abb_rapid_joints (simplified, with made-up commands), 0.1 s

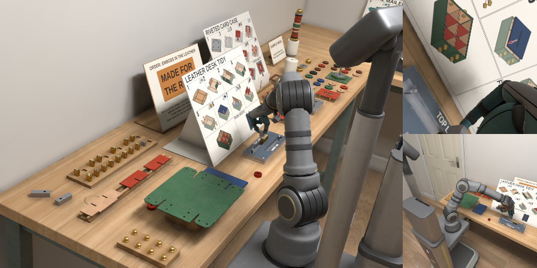R joints 28 21 -38 97 43 42 -94, 339 -410 70, -16 -36 -92, 99 -3 -16, 4, tips 13 26 104, 13 48 106, 6 38 53. Torso joints 403. Base. Camera -196 1185 887, 38 -80 -46, -87 -48 12
MoveAbsJ [28.4,21.1,-37.6,97.1,43.1,42.3,-94.4], v10, fine, tool0;
g_MoveTo 3.9;
Set_thumb [12.6,26.4,104.5];
Set_index [13.3,48.0,105.7];
Set_middle [5.8,37.9,52.8];
Set_torso [403.4];
Set_base [0.0,0.0,0.0];

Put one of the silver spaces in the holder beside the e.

MoveAbsJ [30.8,22.9,-36.0,96.6,44.3,41.3,-96.2], v100, fine, tool0;
g_MoveTo 0.0;
Set_thumb [13.4,36.9,101.6];
Set_index [15.3,36.4,101.7];
Set_middle [5.8,37.9,52.7];
Set_base [0.1,0.1,0.0];
